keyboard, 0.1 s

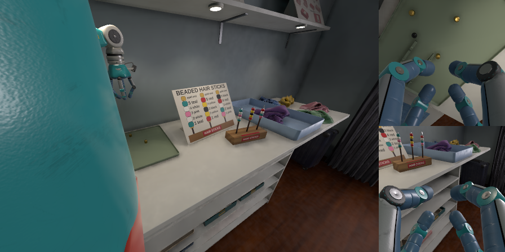R 223 262 14, 43 0 90, 64 70 -31, 30, tips 0 -22 123, 22 0 123, 0 21 123, -22 0 123. L -287 144 556, 0 100 0, 92 0 39, 26, tips 0 20 123, 19 0 123, 0 -19 123, -20 0 123. Base. Head 58 28. Camera 408, 0 47 88, 100 0 0

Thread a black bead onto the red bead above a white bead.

R> x1 L> a17 f5 w8 q2 x1
